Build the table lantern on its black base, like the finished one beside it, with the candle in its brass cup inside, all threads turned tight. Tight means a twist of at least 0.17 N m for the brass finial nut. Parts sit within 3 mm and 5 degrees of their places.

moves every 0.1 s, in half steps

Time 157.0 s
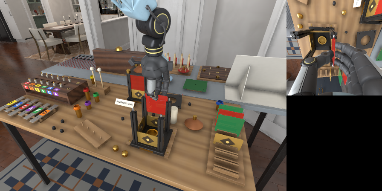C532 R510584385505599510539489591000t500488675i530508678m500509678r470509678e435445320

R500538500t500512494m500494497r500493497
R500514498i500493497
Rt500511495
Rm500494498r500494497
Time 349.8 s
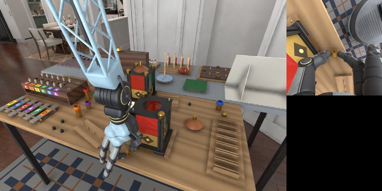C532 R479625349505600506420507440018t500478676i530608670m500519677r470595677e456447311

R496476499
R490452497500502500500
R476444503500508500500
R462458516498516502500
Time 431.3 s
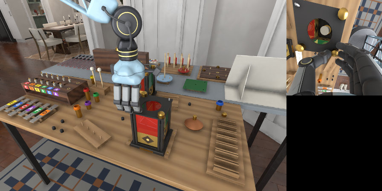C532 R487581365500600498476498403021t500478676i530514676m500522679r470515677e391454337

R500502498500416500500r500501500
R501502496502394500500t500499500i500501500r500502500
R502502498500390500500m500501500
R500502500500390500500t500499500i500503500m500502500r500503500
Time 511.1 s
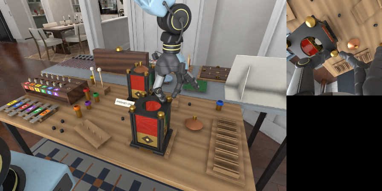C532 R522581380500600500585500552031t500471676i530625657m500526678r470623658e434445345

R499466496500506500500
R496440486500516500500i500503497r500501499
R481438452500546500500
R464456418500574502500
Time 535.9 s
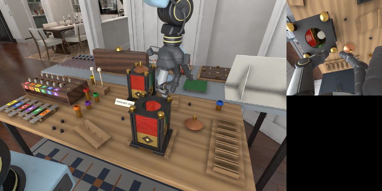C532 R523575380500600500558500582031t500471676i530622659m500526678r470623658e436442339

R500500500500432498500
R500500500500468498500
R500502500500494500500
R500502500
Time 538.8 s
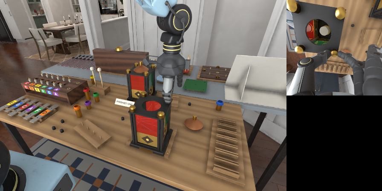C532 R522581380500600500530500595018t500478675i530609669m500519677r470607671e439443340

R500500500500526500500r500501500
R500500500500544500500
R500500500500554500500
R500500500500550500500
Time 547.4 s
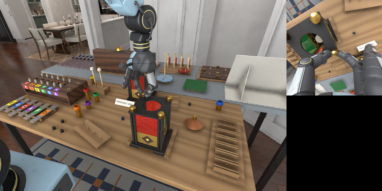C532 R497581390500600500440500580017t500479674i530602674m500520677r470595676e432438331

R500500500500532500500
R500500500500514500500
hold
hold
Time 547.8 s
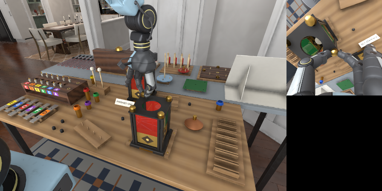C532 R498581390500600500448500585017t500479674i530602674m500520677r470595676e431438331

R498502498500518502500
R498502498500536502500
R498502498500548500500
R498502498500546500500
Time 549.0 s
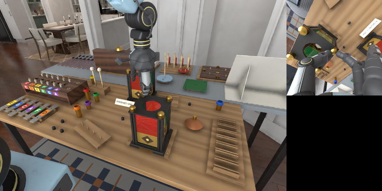C532 R498579391500600501479499598012t500481674i530611668m500516676r470606671e429438331

Ri500508494r500509494
Rt500502500i500506495m500498500r500507495
R500502500i500505496r500505496
Rt500503500
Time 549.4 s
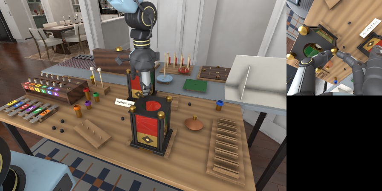C532 R498579390500600501479499598012t500481675i530617664m500517677r470614665e429438331

Rt500503499r500502498
Rm500497499r500502499
R500502500t500503499i500501499m500496499
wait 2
Rt500503499
Rm500497499
Rt500501500i500501499m500499500
Rt500499500m500501500
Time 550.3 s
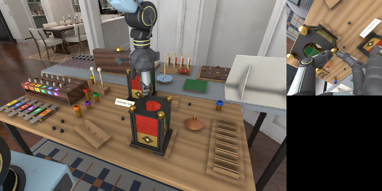C532 R498579390500600501479499598011t500481675i530617664m500516677r470617663e429438331

Ri500501499
Rt500499500m500501500
Rt500499500m500501500
Rt500497500m500502500
Rt500493500i500504496m500506500r500501499
Rt500492501i500507495m500507501r500504496
Ri500509493m500506501r500506495
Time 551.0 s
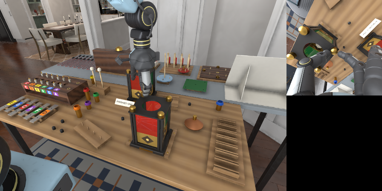C532 R498579390500600501479499598021t500476675i530614666m500521677r470617663e429438331

Rm500504501r500506495
Ri500505495
Ri500503497r500502498
hold
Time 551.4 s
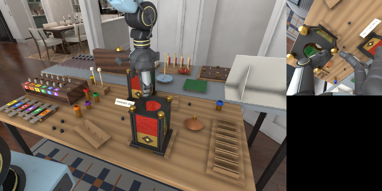C532 R498579390500600501479499598030t500472676i530623658m500526678r470624658e429438331

hold
R498508500
R496514499
R496514499
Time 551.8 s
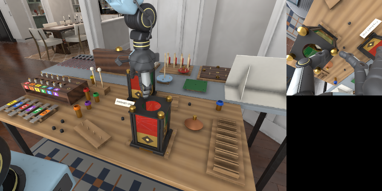C532 R497581390500600501479499598030t500472676i530624657m500526678r470624657e429438332

R500506498
R500496498
R500488500
R500480500
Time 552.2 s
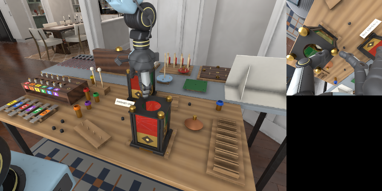C532 R497579390500600501479499598030t500472676i530624657m500526678r470624657e429438331

R500476500498498502500
R502480500500474500500
R502490500500438500500
R502496498500412500500
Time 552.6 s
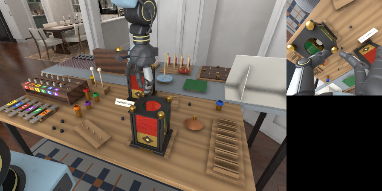C532 R497575390500600501461500592030t500472676i530624657m500526678r470624657e429436328

R502498500500404500500
R502498500500404500500
R500500500500406500500
R500500500500422500500
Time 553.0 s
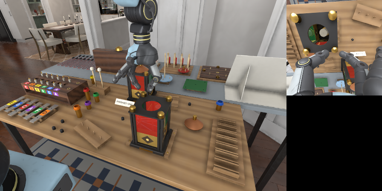C532 R498575390500600500409500541030t500472676i530624657m500526678r470624657e433436325

R500500500500456500500
hold
hold
hold
R498518502
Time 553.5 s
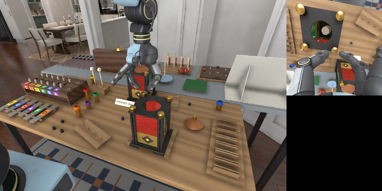C532 R498574390500600500405500530030t500472676i530624657m500526678r470624657e434436324

R498532502
R498540502
R498534500e498506516
R498520498
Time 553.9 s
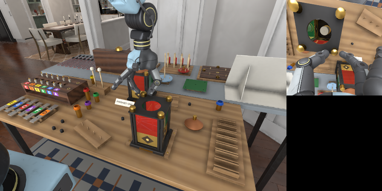C532 R497580391499600500405500530030t500472676i530624657m500526678r470624657e435437328

R498510500
hold
Rt500499500
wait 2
R502502500
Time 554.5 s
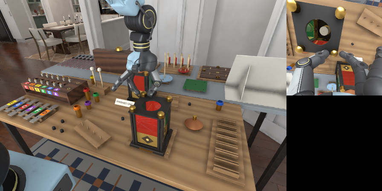C532 R497581390500600500405500530030t500472675i530624657m500526678r470624657e434438328

hold
Rt500498501
R500502500
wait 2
Rt500503500m500497500
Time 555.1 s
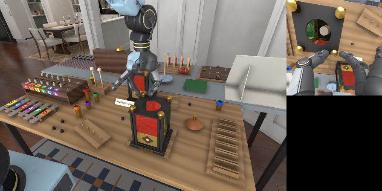C532 R497581390500600500405500530031t500471676i530624657m500526678r470624657e435438328

Rt500507500m500493500
Rt500510500m500490500
Rt500507500m500495500
Rt500501500m500498500
Rt500510496i500497502m500483493r500498502
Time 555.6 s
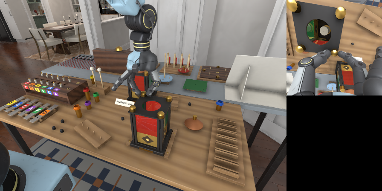C532 R497581390500600500405500530021t500477676i530624657m500521679r470624657e435438328

Rt500519492i500493506m500468485r500495504
Rt500527487i500492506m500459477r500492506
Ri500492506r500492506
Rt500526488i500492506m500459478r500492506
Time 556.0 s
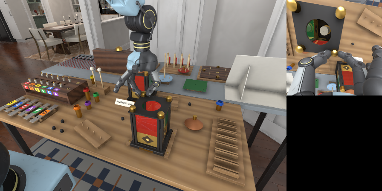C532 R497581390500600500405500530017t500479675i530615665m500520678r470616663e435438329

Ri500492505r500492505
Ri500492505r500492505
Ri500492505r500492505
R500502500502502500500i500492505r500494504
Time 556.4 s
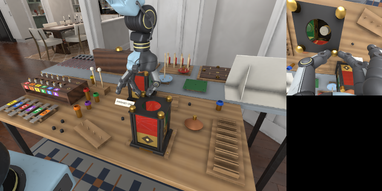C532 R497581390500600500405500530017t500479675i530606670m500520678r470607669e435438329

R500500500502518500500i500492504r500494504
R500500500500536500500i500491504r500494504
R500500500500546502500r500493504
R498500498500548502500r500493504
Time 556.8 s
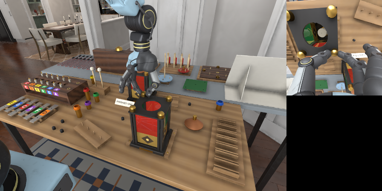C532 R497581391500600500414500551017t500479675i530596675m500519678r470599674e434438329

R498500498500550502500
R498500500500546500500
R500500500500530500500
R498500500500514500500
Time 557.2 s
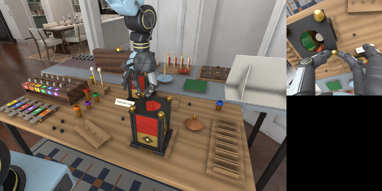C532 R497581390500600500429500571017t500479675i530595676m500519678r470595676e432438330

hold
hold
R498500500500514502500
R500500500500526502500
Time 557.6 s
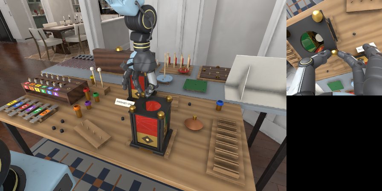C532 R497581390500600500434500575017t500479675i530595676m500519678r470595676e432438330

R498498500500534500500
R498498500500534500500
R498498500500524500500
hold
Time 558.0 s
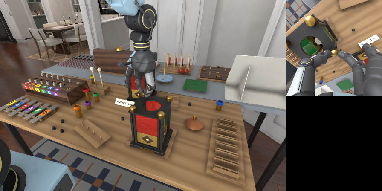C532 R497581390500600500448500586017t500479675i530595676m500520678r470595676e431438331

hold
hold
R498500500502510500500
R498500500502520500500
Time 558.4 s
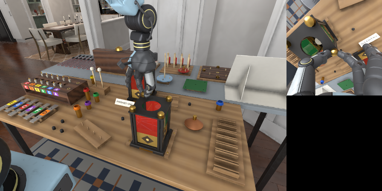C532 R497581390500600500452500588017t500479675i530595676m500519678r470595676e431438331

R498500500500526502500
R498502500500524502500e489500506
R496502499500516500500
R494502499500508500500
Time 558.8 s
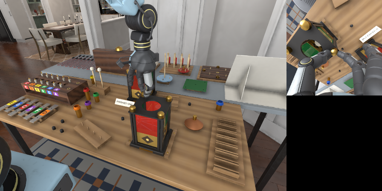C532 R498581391501600501464499593016t500479675i530595676m500519678r470595676e430438332

hold
hold
R500502500500500500500
hold
hold
R498502498
R500502500500500500500
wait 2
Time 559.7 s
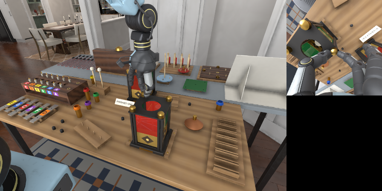C532 R498581391500600501464499593016t500479675i530595676m500518678r470595676e430438332

hold
Rt500525489m500462479r500499500
Rt500512496m500481492
Rt500499500m500500501r500501500
Rm500501500r500501500
hold
Rt500500499m500500499
Rt500499500i500502499m500501500r500502499
Rt500495500i500505498m500505500r500505497
Rt500493500i500515492m500507499r500516491
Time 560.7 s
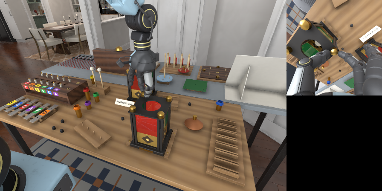C532 R498581391500600501464499593026t500474676i530599674m500523678r470599675e430438332

Rt500493500i500517490r500517490
Rt500498500i500516490m500502500r500516489
Ri500512492r500514490
Ri500509493r500511492
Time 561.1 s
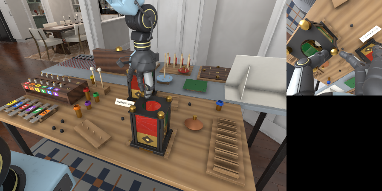C532 R498581391500600501464499593033t500470676i530618662m500527678r470621661e430438332

Rt500501500i500508494
Rr500502498e510496488
R500502500498502500500e518496483
Rr500501499e520496481
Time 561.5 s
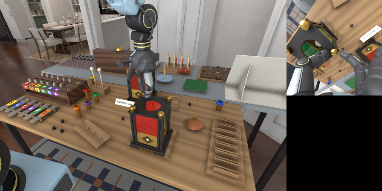C532 R498581391500600500464500593032t500471675i530625657m500527678r470624658e432438331

Re518496481
hold
Re518494481
hold
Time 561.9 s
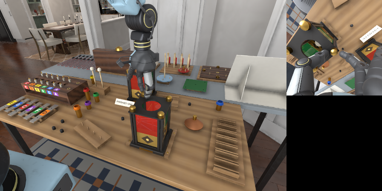C532 R498581391500600500465500594032t500471675i530624657m500527678r470624657e435438329

Re519496479
hold
Re517496479
hold
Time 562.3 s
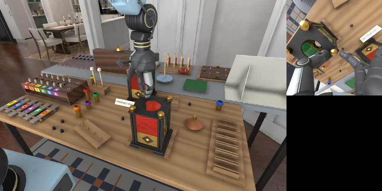C532 R498581391500600500465500594032t500471675i530624657m500527678r470624657e438437326

Re519496479
hold
Re517498479
hold
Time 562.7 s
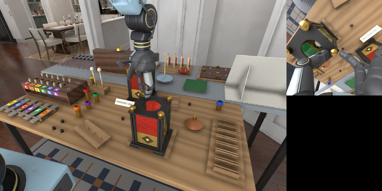C532 R498581391500600500465500594032t500471675i530624657m500527678r470624657e441437323

Re518498481
hold
Re518498481
hold
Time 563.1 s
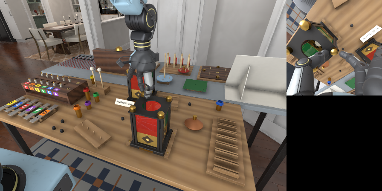C532 R498581391500600500465500594032t500471675i530624657m500527678r470624657e445437321

Re518498481
hold
Re518500481
Re518500481
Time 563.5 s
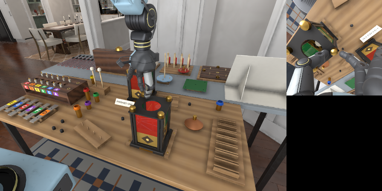C532 R498581391500600500465500594032t500471675i530624657m500527678r470624657e448437318

hold
Re514500484
Re518500483
Re520500481
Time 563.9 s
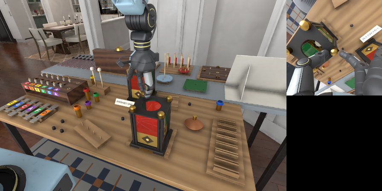C532 R498581391500600500465500594032t500471675i530624657m500527678r470624657e452438315

hold
Re516502484
Re518502481
Re520502481
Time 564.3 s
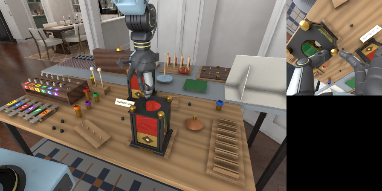C532 R498581391500600500465500594032t500471675i530624657m500527678r470624657e456438313

Re516502484
Re518502483
Re520504483
Re520504483
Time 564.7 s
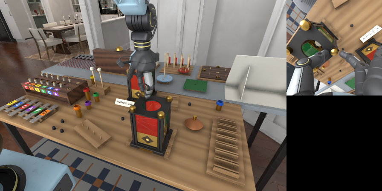C532 R498581391500600500465500594032t500471675i530624657m500527678r470624657e460439310

Re520504483
Re520504483
Re520504481
Re522506481
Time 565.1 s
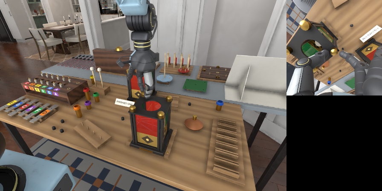C532 R498581391500600500465500594032t500471675i530624657m500527678r470624657e464440307

Re522506481
Re523506481
Re523508481
R498502498
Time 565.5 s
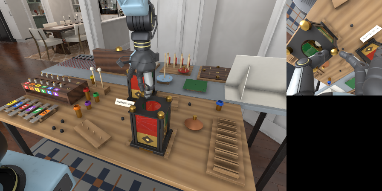C532 R498581391500600500465500594032t500471675i530624657m500527678r470624657e469442303

R495502497
R493500497
R496498499
R500478500500498500500
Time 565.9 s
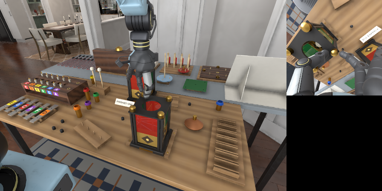C532 R497580390500600500465500594032t500471675i530624657m500527678r470624657e469442303

R500456500500492500500
R494446489500468500500
R488456471500438500500e473482455
R486470460500418500500e481486448
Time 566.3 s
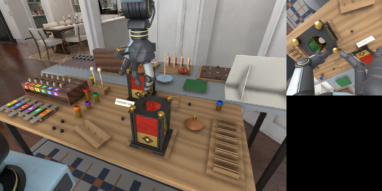C532 R496570387500600501440500580032t500471675i530624657m500527678r470624657e463438297

R486482458500414500500e487490449
R484492460498412500500
R482498460498408500500
R484500458498408500500
